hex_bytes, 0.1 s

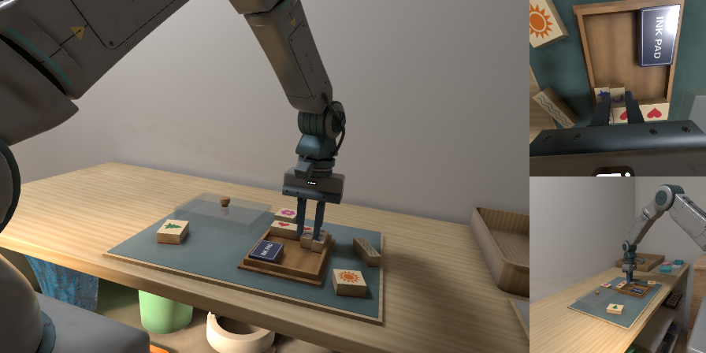R 108 288 679, 0 100 1, -95 0 30, 22. Base. Camera 341, 2 26 97, 100 -7 0

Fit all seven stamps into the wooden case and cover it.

7FF801806800800800AA0800800800
